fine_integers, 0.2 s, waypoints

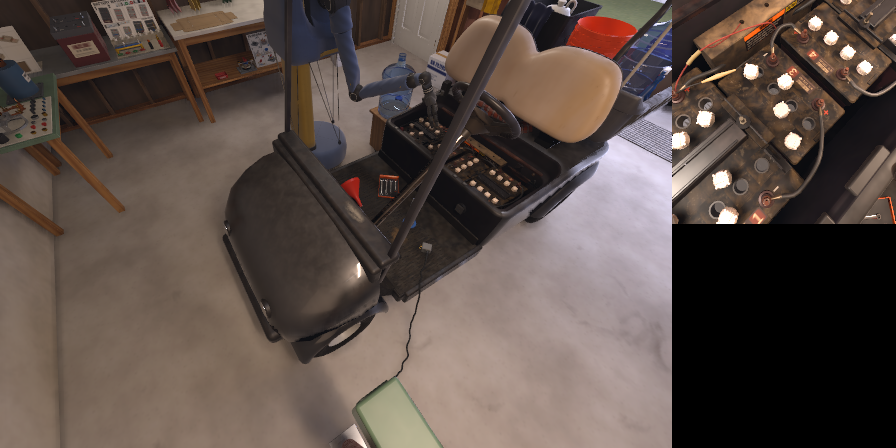R 463 -871 735, 30 -39 -87, -72 -69 7, 152, tips 0 -109 166, 15 107 168, -15 107 168. Base. Camera -934 -1977 1822, 29 51 -81, 87 -50 0
46259,-87064,73468,25990,-10728,6399,15230,0,-10852,16579,1517,10673,16790,-1517,10664,16778,0,0,0

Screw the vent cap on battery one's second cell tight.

44982,-85222,72248,26903,-10325,6110,15230,0,-10923,16586,1517,10624,16785,-1517,10690,16763,10,-10,3
